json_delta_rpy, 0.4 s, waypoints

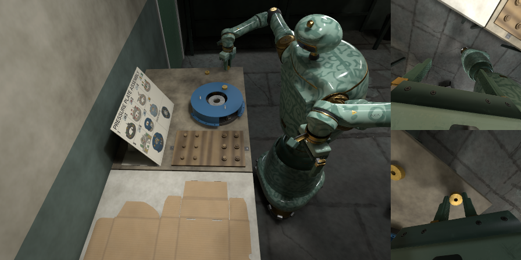R 342 -500 16, 0 0 -100, -78 -63 0, 29. L 284 378 221, 0 0 -100, 0 -100 0, 110. Base. Camera 661 785 925, -3 -66 -75, -99 14 -8

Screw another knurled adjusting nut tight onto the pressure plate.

{"right": {"position": {"x": 25.9, "y": 36.2, "z": 40.3}, "rotation": {"roll": -0.1, "pitch": -0.1, "yaw": 7.8}, "grip": 0.00}, "left": {"position": {"x": -0.1, "y": 0.3, "z": -0.1}}, "base": {"forward": 0.0, "left": -0.1, "turn_left": 0.0}}
